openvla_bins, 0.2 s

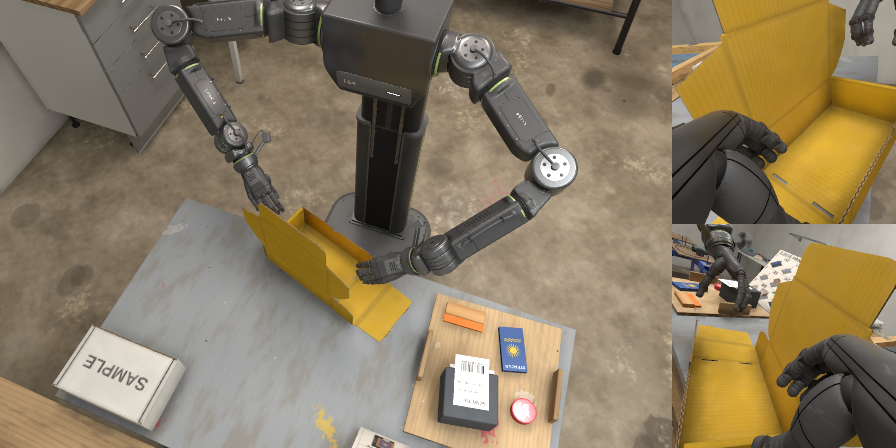R -151 -56 1327, 44 58 69, 25 65 -71, 44, tips 12 11 104, 17 68 105, 3 68 105, -10 68 102, -23 70 92. L 96 95 1259, -20 7 98, 93 -29 21, 70, tips 13 2 105, 17 -81 105, 3 -80 105, -10 -81 102, -23 -81 89. Base. Camera 2109, -1 -53 -85

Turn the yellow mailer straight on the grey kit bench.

133 133 122 110 115 132 142 128 128 128 128 128 128 128 128 128 128 128 128 128 128 128 128 128 128 128 128 128 222 128 128 128 128 128 128 128 128 128 128 128 128 128 128 128 128 128 128
